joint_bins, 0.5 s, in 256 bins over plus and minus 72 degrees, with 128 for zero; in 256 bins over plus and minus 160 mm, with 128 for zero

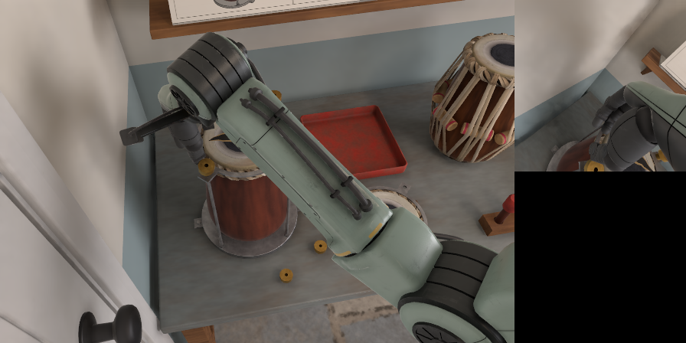R joints -54 20 100 -17 -87 25, 469 464 292, 0 0 -100, 91 42 0, 25, tips 17 37 147, 31 81 150, 8 81 150, -13 49 79. Torso joints 760. Base. Camera 32 329 795, 61 4 -79, 2 -100 -3

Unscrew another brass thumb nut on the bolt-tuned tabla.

128 121 139 128 124 127 72 129 124 128 128 128 128 128 128 128 128 128 128 128 128 128 128
